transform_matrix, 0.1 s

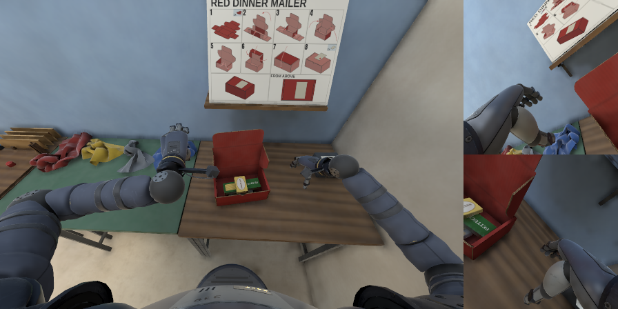R 503 -284 985, 0 0 -100, 97 24 0, 92, tips 15 -6 124, 21 101 125, 4 100 125, -13 101 121, -28 100 104. L 507 162 1165, 66 10 -74, -73 -11 -67, 73, tips 15 -3 125, 21 -91 126, 4 -90 125, -12 -91 122, -28 -91 109. Base. Head 1 49. Camera 128 1 1544, 66 1 -75, 1 -100 0
right matrix: -0.241 0.971 0.002 0.503 0.971 0.241 0.001 -0.284 0.000 0.003 -1.000 0.985; gripper: 0.092; thumb: 0.015 -0.006 0.124; index: 0.021 0.101 0.125; middle: 0.004 0.100 0.125; ring: -0.013 0.101 0.121; little: -0.028 0.100 0.104
left matrix: 0.154 -0.734 0.662 0.507 -0.988 -0.114 0.104 0.162 -0.001 -0.670 -0.743 1.165; gripper: 0.073; thumb: 0.015 -0.003 0.125; index: 0.021 -0.091 0.126; middle: 0.004 -0.090 0.125; ring: -0.012 -0.091 0.122; little: -0.028 -0.091 0.109
base: 0.000 0.000 0.000
head: 0.012 0.850

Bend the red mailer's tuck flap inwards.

right matrix: -0.241 0.970 0.002 0.503 0.970 0.241 0.001 -0.284 0.000 0.002 -1.000 0.985; thumb: 0.015 -0.007 0.124; index: 0.021 0.100 0.125; middle: 0.004 0.101 0.125; ring: -0.013 0.102 0.121
left matrix: 0.154 -0.728 0.668 0.510 -0.988 -0.114 0.104 0.154 0.000 -0.676 -0.737 1.166; gripper: 0.064; thumb: 0.015 -0.010 0.125; index: 0.021 -0.085 0.126; middle: 0.004 -0.083 0.125; ring: -0.012 -0.084 0.122; little: -0.028 -0.083 0.110
head: 0.009 0.850
